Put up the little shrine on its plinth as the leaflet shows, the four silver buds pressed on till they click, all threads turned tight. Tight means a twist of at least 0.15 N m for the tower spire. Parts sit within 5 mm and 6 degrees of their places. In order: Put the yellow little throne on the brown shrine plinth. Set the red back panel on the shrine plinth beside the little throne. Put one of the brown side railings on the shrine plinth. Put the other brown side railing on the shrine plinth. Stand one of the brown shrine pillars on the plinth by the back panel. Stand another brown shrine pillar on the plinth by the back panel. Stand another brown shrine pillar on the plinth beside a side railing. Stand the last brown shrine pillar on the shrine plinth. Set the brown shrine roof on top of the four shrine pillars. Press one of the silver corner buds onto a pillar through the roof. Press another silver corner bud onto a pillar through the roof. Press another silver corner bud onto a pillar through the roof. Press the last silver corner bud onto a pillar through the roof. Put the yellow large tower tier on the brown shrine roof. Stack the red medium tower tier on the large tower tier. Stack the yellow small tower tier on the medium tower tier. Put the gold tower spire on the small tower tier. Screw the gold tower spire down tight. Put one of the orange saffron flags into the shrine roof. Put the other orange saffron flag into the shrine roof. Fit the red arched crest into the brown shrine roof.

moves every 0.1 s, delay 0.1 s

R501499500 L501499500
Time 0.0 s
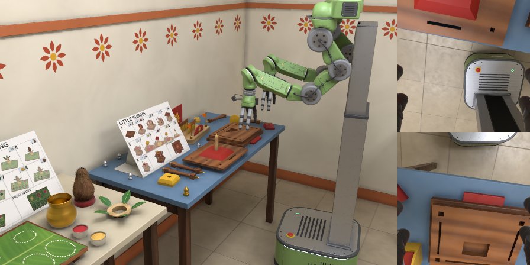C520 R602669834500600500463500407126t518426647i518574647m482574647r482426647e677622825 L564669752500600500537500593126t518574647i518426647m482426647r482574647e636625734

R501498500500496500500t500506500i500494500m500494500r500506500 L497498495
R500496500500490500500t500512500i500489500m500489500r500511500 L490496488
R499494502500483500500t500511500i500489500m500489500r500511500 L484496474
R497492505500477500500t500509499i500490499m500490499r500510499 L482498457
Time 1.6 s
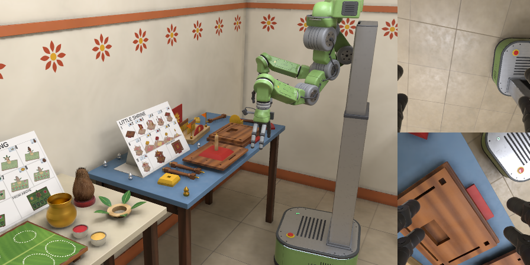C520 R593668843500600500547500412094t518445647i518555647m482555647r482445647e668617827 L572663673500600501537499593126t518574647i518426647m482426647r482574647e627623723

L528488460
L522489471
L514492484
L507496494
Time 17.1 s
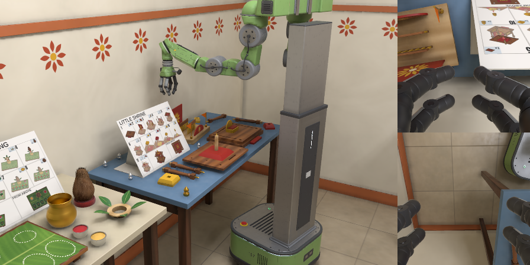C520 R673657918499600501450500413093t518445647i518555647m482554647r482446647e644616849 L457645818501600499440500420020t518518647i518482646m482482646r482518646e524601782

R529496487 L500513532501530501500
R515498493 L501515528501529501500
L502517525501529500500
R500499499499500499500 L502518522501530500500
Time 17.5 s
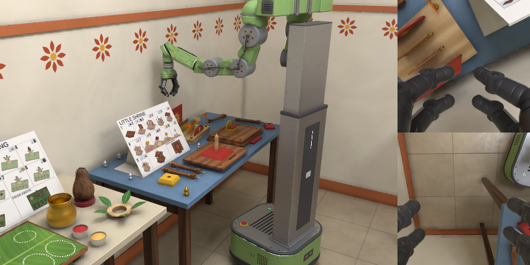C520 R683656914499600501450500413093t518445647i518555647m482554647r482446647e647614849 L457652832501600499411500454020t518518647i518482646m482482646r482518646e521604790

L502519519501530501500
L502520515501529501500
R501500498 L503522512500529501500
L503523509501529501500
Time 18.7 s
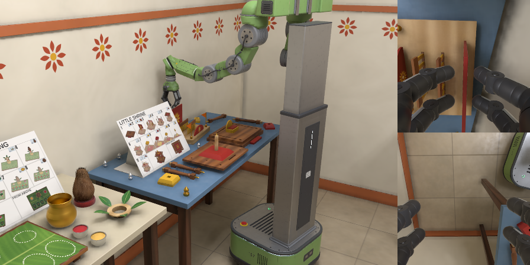C520 R683656913500600500450500413093t518445647i518555647m482554647r482446647e646612848 L459672843500600499407501538020t518518647i518482646m482482646r482518646e520614796

hold
R500499499 L500500498
R499499499 L499500498
hold
hold
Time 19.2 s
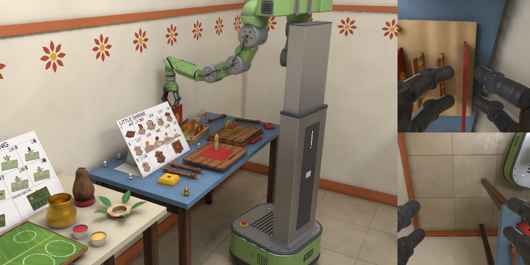C520 R683656913500600500450500413093t518445647i518555647m482554647r482446647e646612848 L459672843500600499407501538020t518518647i518482646m482482646r482518646e520614796

hold
L500513499501500501500
L500529500
L500538499
L500538499
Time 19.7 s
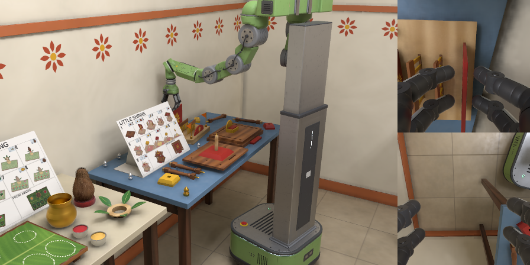C520 R683656913500600500450500413093t518445647i518555647m482554647r482446647e646612848 L459678843500600500407500538020t518518647i518482646m482482646r482518646e520615796

L500531499
L500521499
L501510499
L501503499
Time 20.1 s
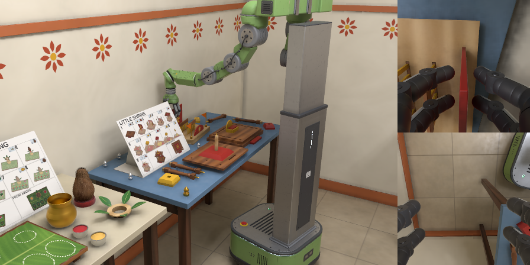C520 R683656914500600500450500413093t518445647i518555647m482554647r482446647e646612848 L458692843500600500407500538020t518518647i518482646m482482646r482518646e519617797

hold
hold
Lt500497500i500502500m500502500r500498500
Lt500495500i500505500m500505500r500495500
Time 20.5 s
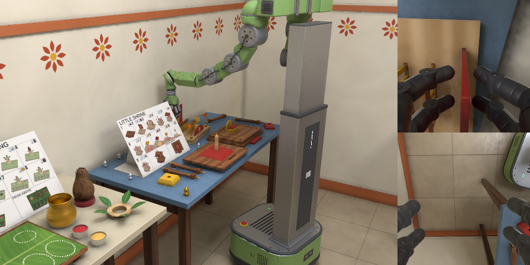C520 R683656913500600500450500413093t518445647i518555647m482554647r482446647e646612848 L459693843500600500407500538020t518518647i518482646m482482646r482518646e519617797

Lt500495500
Lt500495500i500505500m500505500r500495500
Lt500495500i500505500m500505500r500495500
Lt500495500i500505500m500505500r500495500
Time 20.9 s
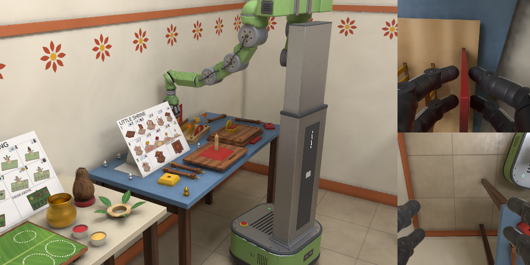C520 R683656913500600500450500413093t518445647i518555647m482554647r482446647e646612848 L458693843500600500407500538008t518511647i518487646m482487647r482513646e519617797

Lt500495500i500505500m500505500r500495500
Lt500500499i500501500m500501500r500495500
Lt500494497i500508497m500508497r500493497
Lt500484492i500522488m500523488r500479489
Lt500475486i500535478m500535478r500467478
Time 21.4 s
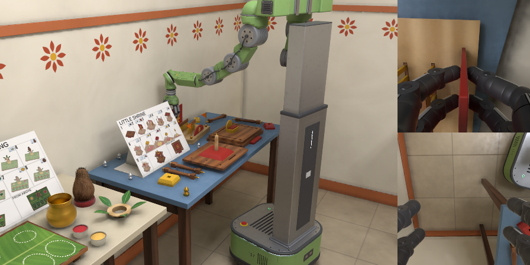C520 R683656913500600500450500413093t518445647i518555647m482554647r482446647e646612848 L458693843500600500407500538002t518508646i518490647m482490647r482508647e519617797

Lt500473484i500537474m500538474r500464475
L501498499t500474484m500537474r500465475
L501491499
L500483499
L501479499
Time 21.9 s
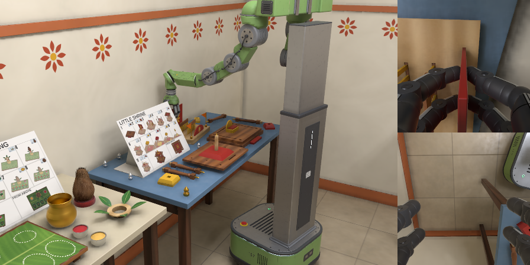C520 R683656913500600500450500413093t518445647i518555647m482554647r482446647e646612848 L459691843499600500407500538000t518507646i518492646m482492646r482507646e520617797

L503476500500500499500
L511469501500501498500
L520461504499501497500
L533460504499502495500
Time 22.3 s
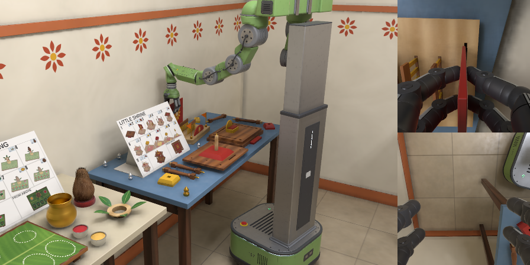C520 R683656913500600500450500413093t518445647i518555647m482554647r482446647e646612848 L460681844500600500408500538000t518507646i518492646m482492646r482507646e521616796

L543461504499503494500
L550467503498503493500
L554473501498503493500
L557482499498503493500
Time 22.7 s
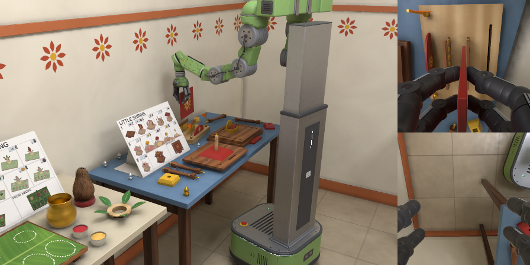C520 R683656913500600500450500413093t518445647i518555647m482554647r482446647e646612848 L478665846506600498409507542000t518507646i518492646m482492646r482507646e530615795

L558490498498503493500
L559499496497503492500
L558508495497503492500
L553522494497503492500
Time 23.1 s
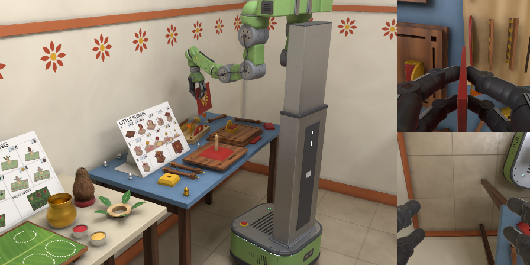C520 R683656913500600500450500413093t518445647i518555647m482554647r482446647e646612848 L503660846514599495412515545000t518507646i518491646m482492646r482507646e542613790

L545534494498503492500
L530542495498503492500
L515542497498503493500
L505535498
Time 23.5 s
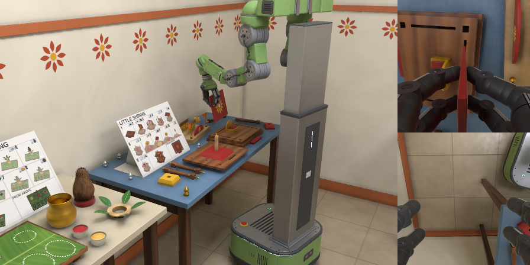C520 R683656913500600500450500413093t518445647i518555647m482554647r482446647e646612848 L522673844524597491416525548000t518507646i518491646m482492646r482507646e550619786

L501524499500500498500
L501512499
L501503498501500500500
R501499498
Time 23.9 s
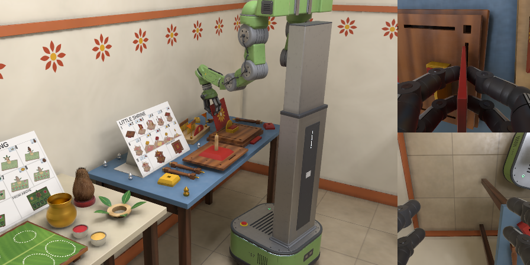C520 R683656914500600500450500413093t518445647i518555647m482554647r482446647e646612848 L524684844528595489418530549000t518507646i518491646m482492646r482507646e549623787

hold
L499500499
L498504500500501500500
L498507501
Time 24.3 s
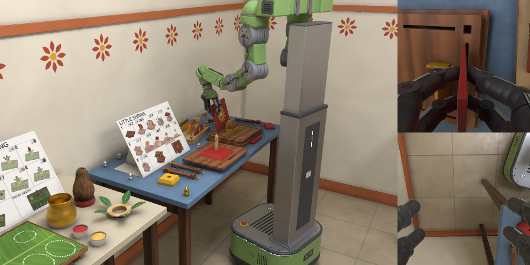C520 R683656913500600500450500413093t518445647i518555647m482554647r482446647e646612848 L524684844528596489418529549000t518507646i518491646m482492646r482507646e549623786

L499506500500501499500
L501502498
L502500497
L503500497
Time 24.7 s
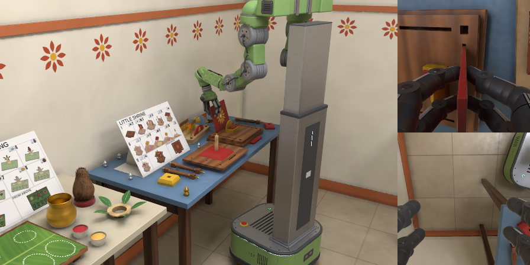C520 R683656914500600500450500413093t518445647i518555647m482554647r482446647e646612848 L523687844528595488419530550000t518507646i518491646m482492646r482507646e549624787

hold
L499500499501500501500t500476485
L499499499502500503500
L502499498504500505500
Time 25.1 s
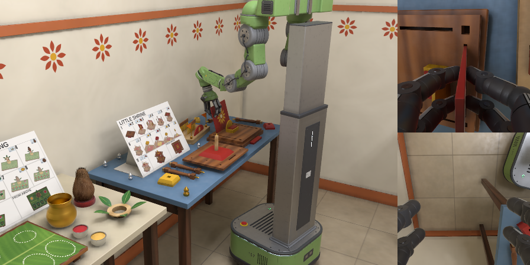C520 R683656913500600500450500413093t518445647i518555647m482554647r482446647e646612848 L524687844527596489419529551000t518507646i518491646m482492646r482507646e549625787

L507499493506500509500
L512498488507500512500
L513498488507499512500
L511499490506500511500
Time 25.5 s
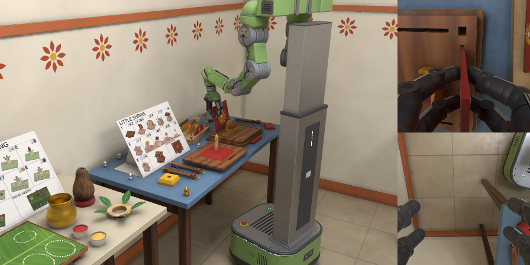C520 R683656914500600500450500413093t518445647i518555647m482554647r482446647e646612848 L526687842515599496416515552000t518507646i518492646m482492646r482507646e556628778

L508500495503500508500
L506501499500500505500
L504502501499500503500
L502502502498500502500
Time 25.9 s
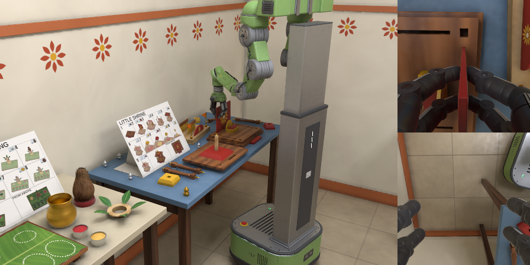C520 R683656913500600500450500413093t518445647i518555647m482554647r482446647e646612848 L530687840502600501415501552000t518507646i518492646m482492646r482507646e562631770

L501500501
hold
hold
L500505499t500487494i500520490m500520490r500480490
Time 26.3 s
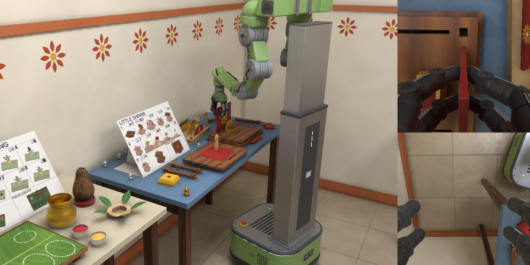C520 R683656914500600500450500413093t518445647i518555647m482554647r482446647e646612848 L530687841500600499415500552000t518507646i518492646m482492646r482507646e562631771

L500509499t500501500i500501500m500501500r500499500
L500507499i500499500m500499500r500501500
Lt500501500i500499500m500499500r500501500
Lt500501499i500499499m500499499r500501499
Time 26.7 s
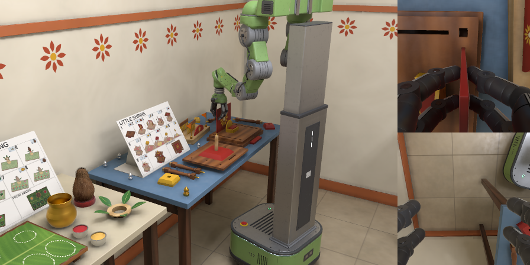C520 R683656913500600500450500413093t518445647i518555647m482554647r482446647e646612848 L530690841500600499415500552003t519509646i518490647m482490647r482509647e562631771

L500498499t500502499i500498499m500498499r500502499
L500489499t500508500i500493500m500493500r500508500
L500479499
L500468499
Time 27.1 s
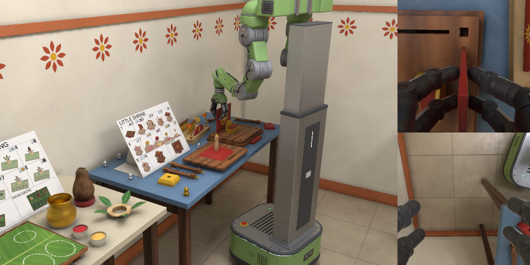C520 R683656914500600500450500413093t518445647i518555647m482554647r482446647e646612848 L530688841500600499415501552009t519512646i518487646m482487646r482512646e562631771

L500461498i500498500
L500461499
L500467499
L500481499
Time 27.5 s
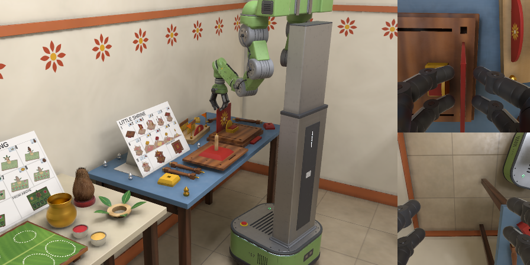C520 R683656913500600500450500413093t518445647i518555647m482554647r482446647e646612848 L530673841500600500415500552019t519517646i518482646m482482647r482518646e562626772

hold
hold
hold
L494493499500499500500t500501500
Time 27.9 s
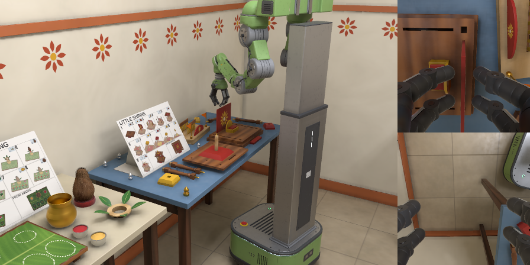C520 R683656914500600500450500413093t518445647i518555647m482554647r482446647e646612848 L530668841500600499415500552019t519517646i518482646m482482647r482518646e561624773

L486489499500498500500
L471494500501497500500
L459504500501496500500
L452513499500496500500
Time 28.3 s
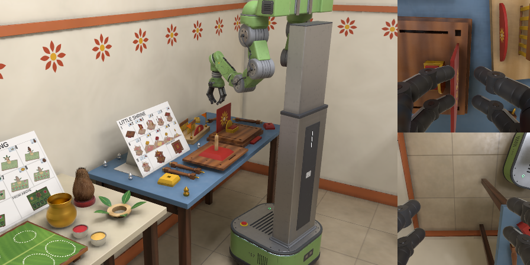C520 R683656913500600500450500413093t518445647i518555647m482554647r482446647e646612848 L524666841500600499413500550020t519518646i518482646m482482647r482518646e559622776

L449519498500496500500
L450524497501496501500
L453527497501496502500
L458529498501496502500
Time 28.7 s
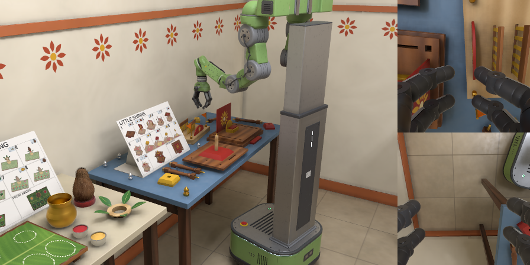C520 R683656914500600500450500413093t518445647i518555647m482554647r482446647e646612848 L503674841501600499410502544020t519518646i518482646m482482647r482518646e550625782

L465530500501496501500
L476527500501497501500
L487521500501498502500
L495512499
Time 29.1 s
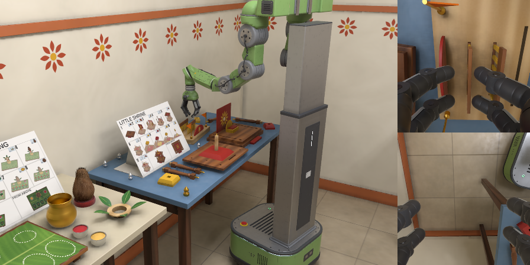C520 R683656913500600500450500413093t518445647i518555647m482554647r482446647e646612848 L487686840502600499408502539020t519518646i518482646m482482647r482518646e541626786

hold
hold
hold
L500513500500499501500
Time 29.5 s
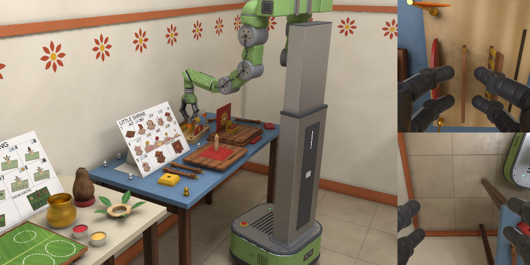C520 R683656913500600500450500413093t518445647i518555647m482554647r482446647e646612848 L486690840500600500408500538020t519518646i518482646m482482647r482518646e541627786

L500527500
L501527500
L501520499
L500510499
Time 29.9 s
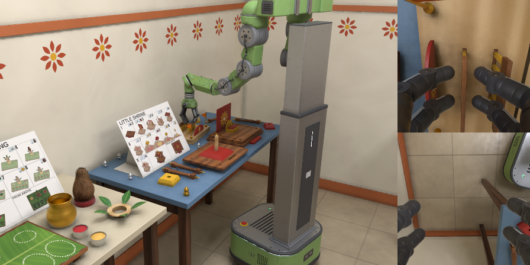C520 R683656914500600500450500413093t518445647i518555647m482554647r482446647e646612848 L486698841500600500407500538020t519518646i518482646m482482647r482518646e541629787

L501503498
hold
hold
Lt500498500i500502500m500503500r500498500
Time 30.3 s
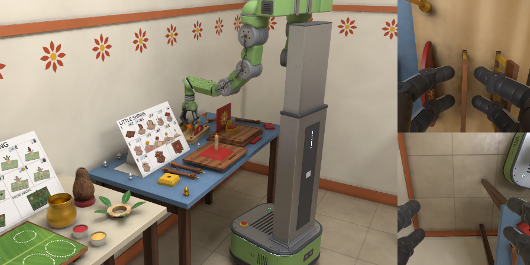C520 R683656913500600500450500413093t518445647i518555647m482554647r482446647e646612848 L486701841499600500407499538020t519518646i518482646m482482647r482518646e541629787

Lt500496500i500504500m500505500r500495500
Li500504500
Lt500496500i500504500m500505500r500495500
Lt500496500i500504500m500505500r500495500
